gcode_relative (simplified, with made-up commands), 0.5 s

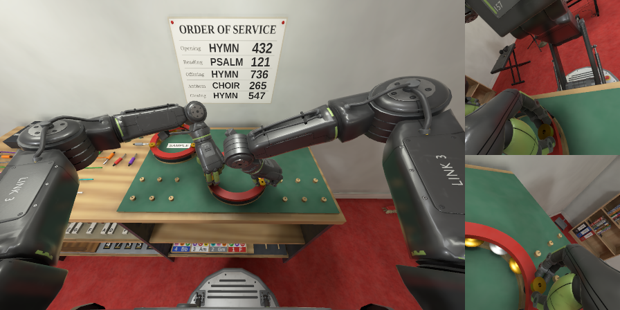R 408 -102 72, 0 1 -100, 36 -93 -1, 18, tips 15 30 124, 23 64 125, 7 63 125, -10 43 56, -22 42 51. L 421 81 73, -1 1 -100, 86 51 0, 18, tips 16 -29 124, 24 -61 125, 6 -63 125, -10 -43 56, -22 -42 51. Base. Head 0 46. Camera 104 1 519, 70 0 -72, 0 -100 0

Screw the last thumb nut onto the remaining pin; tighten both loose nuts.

T1 G91 G1 X0.1 Y-1.4 Z3.3 A0.5 B-0.3 C24.0 S23.3
T1 M100 (thumb) -4.4 -15.8 3.9
T1 M100 (index) 0.5 10.0 2.3
T1 M100 (middle) 0.5 8.2 1.4
T2 G91 G1 X0.3 Y-0.9 Z2.1 A0.1 B-0.2 C23.5 S23.0
T2 M100 (thumb) 2.5 16.9 4.0
T2 M100 (index) 0.6 -5.5 0.8
T2 M100 (middle) 0.3 -8.9 1.5
